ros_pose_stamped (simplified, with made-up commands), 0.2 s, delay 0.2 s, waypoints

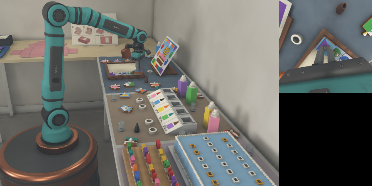R 645 -27 56, 0 0 -100, -88 -47 0, 12. Base. Camera -400 -1533 710, 52 74 -41, 82 -57 2
pose: {position: {x: 0.6447, y: -0.0269, z: 0.0564}, orientation: {x: -0.859, y: 0.513, z: 0.000, w: 0.001}}
gripper: {position: 0.0121}
base: {forward: 0.0000, left: 0.0000, turn_left: 0.000}

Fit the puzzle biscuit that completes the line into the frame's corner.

pose: {position: {x: 0.6440, y: -0.0278, z: 0.0490}, orientation: {x: -0.859, y: 0.513, z: 0.000, w: 0.001}}
gripper: {position: 0.0100}
base: {forward: 0.0002, left: 0.0001, turn_left: 0.000}
